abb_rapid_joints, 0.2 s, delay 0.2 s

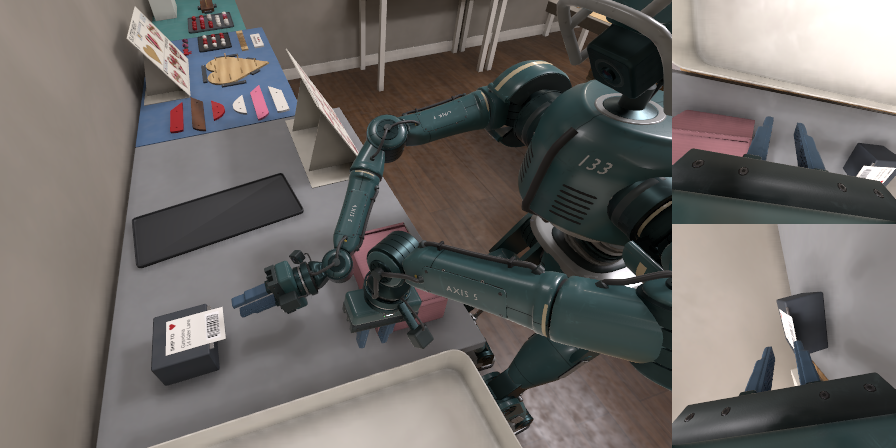R joints 84 6 -117 61 2 -51 25, 734 -28 104, 98 4 -20, -20 0 -98, 28. L joints 117 27 -123 94 107 -66 -31, 514 129 141, 14 -1 -99, 99 3 14, 30. Torso joints 364. Base. Camera 629 436 756, -15 -69 -71, -96 26 -5
T_ROB_R: MoveAbsJ [84.4,5.7,-117.2,60.9,2.5,-51.3,25.4], vmax, fine, tool0;
T_ROB_R: g_MoveTo 27.8;
T_ROB_L: MoveAbsJ [117.3,27.1,-122.9,93.6,107.4,-65.7,-30.6], vmax, fine, tool0;
T_ROB_L: g_MoveTo 30.2;
Set_torso [363.8];
Set_base [0.0,0.0,0.0];

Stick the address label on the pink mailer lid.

T_ROB_R: MoveAbsJ [78.8,0.1,-117.7,47.5,-6.7,-47.9,32.0], vmax, fine, tool0;
T_ROB_R: g_MoveTo 22.8;
